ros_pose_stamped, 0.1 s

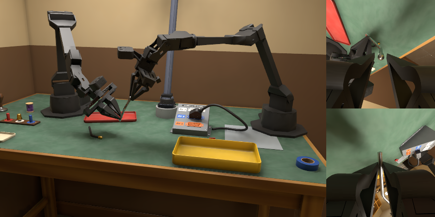R 295 -119 77, -1 78 -63, -76 40 50, 7. L 340 -56 168, 0 -51 -86, 88 40 -24, 22. Camera 1218 225 384, -94 -19 -27, -20 98 2
right_pose: {position: {x: 0.2945, y: -0.1189, z: 0.0774}, orientation: {x: -0.382, y: 0.818, z: 0.391, w: 0.179}}
right_gripper: {position: 0.0067}
left_pose: {position: {x: 0.3402, y: -0.0558, z: 0.1684}, orientation: {x: 0.498, y: 0.826, z: -0.228, w: 0.135}}
left_gripper: {position: 0.0224}

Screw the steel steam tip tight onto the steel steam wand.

right_pose: {position: {x: 0.2946, y: -0.1187, z: 0.0775}, orientation: {x: -0.381, y: 0.818, z: 0.391, w: 0.179}}
right_gripper: {position: 0.0000}
left_pose: {position: {x: 0.3414, y: -0.0558, z: 0.1685}, orientation: {x: 0.303, y: 0.916, z: -0.251, w: 0.084}}
left_gripper: {position: 0.0223}
